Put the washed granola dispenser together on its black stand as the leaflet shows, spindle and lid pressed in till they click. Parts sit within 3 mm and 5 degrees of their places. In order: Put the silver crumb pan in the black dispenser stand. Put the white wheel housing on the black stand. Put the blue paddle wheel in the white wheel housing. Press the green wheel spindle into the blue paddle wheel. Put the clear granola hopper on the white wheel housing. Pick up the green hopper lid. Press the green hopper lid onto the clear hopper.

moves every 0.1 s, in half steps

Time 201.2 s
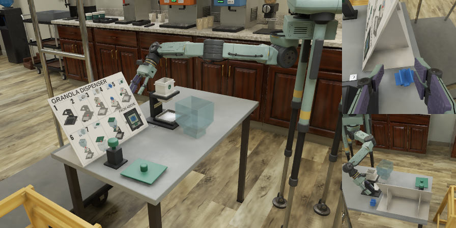C525 R446635614455570445423500563054e543579586

R476554511500468500500
R477548509500478500500
R482538509500488500500
R491524504
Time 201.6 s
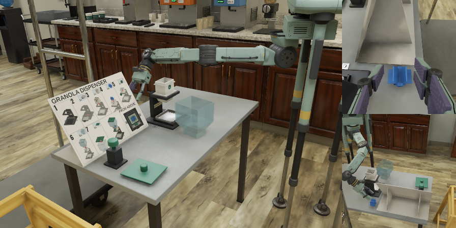C525 R442644615464571439414500551054e539588602

R497510500
hold
hold
R495514496
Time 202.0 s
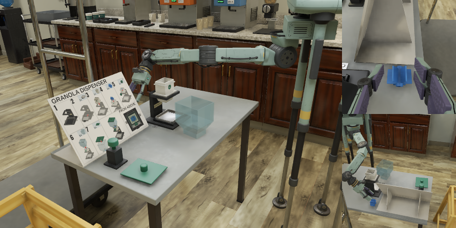C525 R441644615463571439414500551054e539589603

R491526492
R489540486
R491544484499500498500
R492540486
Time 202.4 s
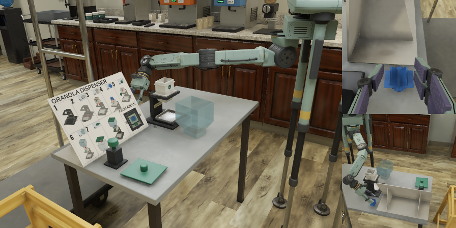C525 R439652612464571439414501551054e538593604

R494528489
R498516494
R499504498
hold
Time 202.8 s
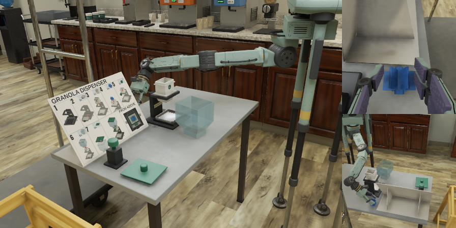C525 R439655611464570439414501551054e538596605

R500500500500500500460
R500500500500500500460
R500500500500500500460
R500500500500500500460
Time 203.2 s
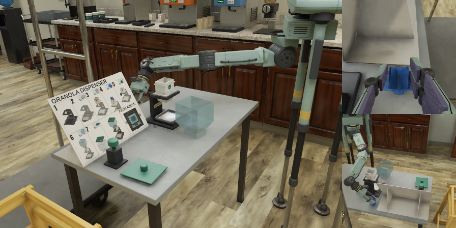C525 R439655611464570439414501551035e538596605

R500500500500500500462
hold
hold
hold
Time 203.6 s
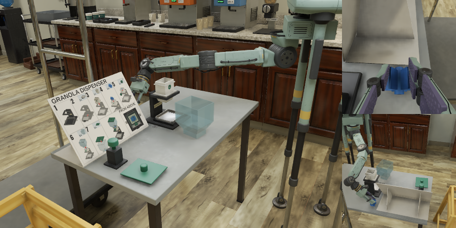C525 R439655611464570439414501551033e538596605

R500498500
R500490500
R498480501
R498468501
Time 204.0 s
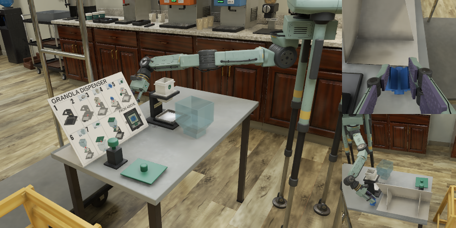C525 R439653611464570439414501551033e538595605

R500460500
R502462499
R502470499
R500484500
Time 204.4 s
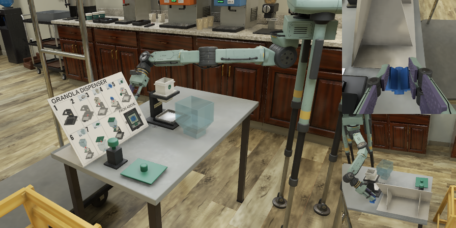C525 R439646611464571439414501551033e538591604

hold
hold
R507484500500504500500
R514466499500510500500
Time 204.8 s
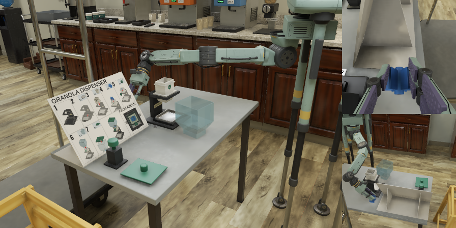C525 R440644611463570439415501553033e539590602

R519452499501520502500
R520450497502528499500
R522448499502534499500
R523448498500538500500
